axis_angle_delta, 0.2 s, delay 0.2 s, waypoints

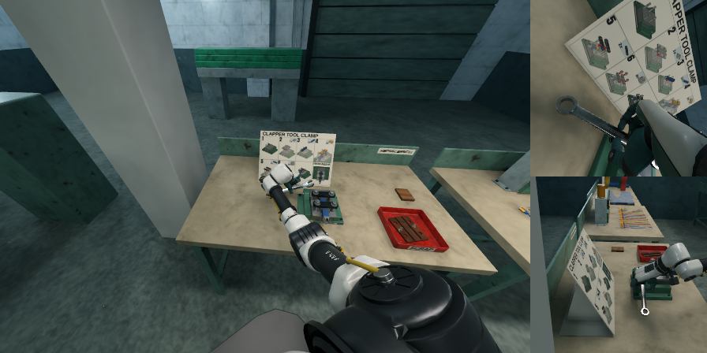R 541 -520 925, -24 -29 -93, 76 -65 0, 6, tips 18 31 107, 18 61 108, 6 44 64, -10 42 57, -22 42 51. Base. Camera 64 -51 1568, 64 -41 -65, -53 -85 0

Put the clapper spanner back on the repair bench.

position: -1.1 -1.7 4.0; gripper: 0.0; thumb: 0.0 0.3 -0.2; index: 0.1 -0.3 -0.2; middle: 0.0 0.0 0.0; ring: 0.0 -0.1 0.1; little: 0.1 -0.1 0.1
base: 0.0 0.0 -0.1
